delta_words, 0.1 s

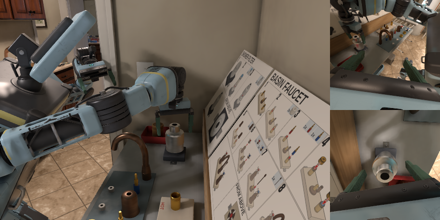R 29 392 854, 1 100 0, -99 1 -15, 110. L -267 243 966, 43 50 -75, -90 14 -42, 110. Camera 503, -1 34 94, 100 2 0

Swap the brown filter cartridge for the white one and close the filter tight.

R left 1 up 36 near 2 tipaway 3 ccw 4 tipright 4 L right 0
